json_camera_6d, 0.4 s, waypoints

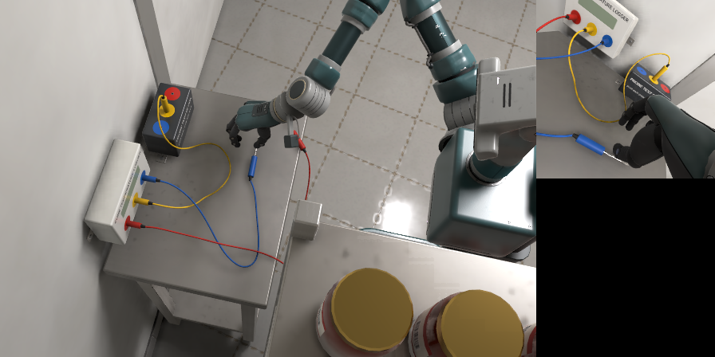R -49 -87 1298, -15 47 87, -98 -20 -6, 30, tips 15 24 125, 24 69 125, 6 69 125, -10 41 66, -21 39 59. Base. Camera 1211, 3 -41 -91
{"arm": {"position": [-0.049, -0.087, 1.298], "rotation": [-0.146, 0.859, -0.491, -0.978, -0.200, -0.059], "gripper": 0.030, "thumb": [0.015, 0.024, 0.125], "index": [0.024, 0.069, 0.125], "middle": [0.006, 0.069, 0.125], "ring": [-0.010, 0.041, 0.066], "little": [-0.021, 0.039, 0.059]}, "base": [0.000, 0.000, 0.000]}

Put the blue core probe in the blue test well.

{"arm": {"position": [-0.038, -0.080, 1.303], "rotation": [-0.067, 0.908, -0.415, -0.997, -0.076, -0.005], "gripper": 0.030, "thumb": [0.015, 0.024, 0.125], "index": [0.024, 0.070, 0.126], "middle": [0.006, 0.070, 0.125], "ring": [-0.010, 0.041, 0.066], "little": [-0.022, 0.039, 0.058]}, "base": [0.000, 0.000, -0.001]}
